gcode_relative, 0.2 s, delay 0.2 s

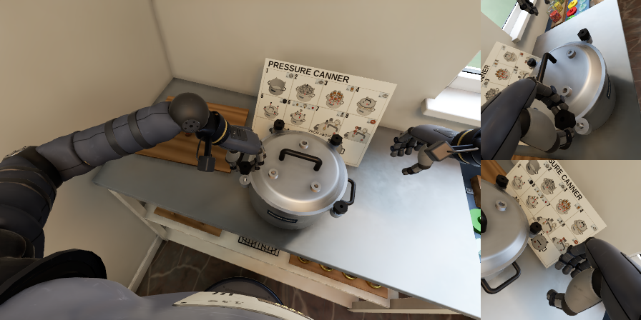R 482 -301 277, 0 0 -100, 96 27 0, 34, tips 16 22 124, 21 71 125, 4 72 125, -13 72 121, -28 74 109. L 424 63 228, 0 -1 -100, -37 93 -1, 26, tips 15 -26 124, 23 -67 125, 6 -66 125, -10 -43 55, -22 -42 51. Base. Head 12 57. Camera 119 14 730, 54 11 -84, 20 -98 0

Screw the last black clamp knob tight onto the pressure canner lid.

T1 G91 G1 X0.0 Y0.0 Z0.0 A0.0 B0.0 C0.0 S34.4
T2 G91 G1 X0.4 Y-0.2 Z-11.8 A0.3 B-0.2 C0.0 S11.1
